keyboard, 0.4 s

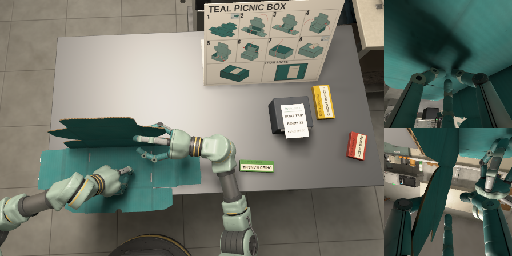R -155 865 191, -99 5 14, -15 -36 -92, 54, tips 0 -35 147, 30 18 147, -30 18 147. L -227 996 97, 32 91 25, -87 18 46, 14, tips 0 15 146, 13 -6 146, -14 -8 146. Base. Camera 1016, 0 97 25, 100 0 0

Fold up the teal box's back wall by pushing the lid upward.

R> f8 s35 i12 e1 l8 x1 L> a1 i4 l5 z17 thumb 0 2 1 index 2 -2 0
